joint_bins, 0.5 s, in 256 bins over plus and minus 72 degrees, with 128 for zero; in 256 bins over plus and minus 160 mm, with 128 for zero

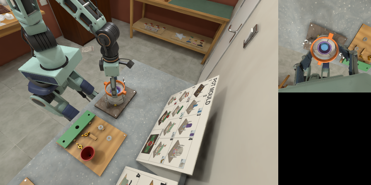R joints 37 16 28 118 -10 48 -22, 422 -90 965, -1 0 -100, 31 -95 0, 103. Torso joints 343. Base. Camera 602 -495 1482, -8 61 -79, 98 20 6

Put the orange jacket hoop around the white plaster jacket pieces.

127 132 127 128 127 126 131 179 128 128 128 128
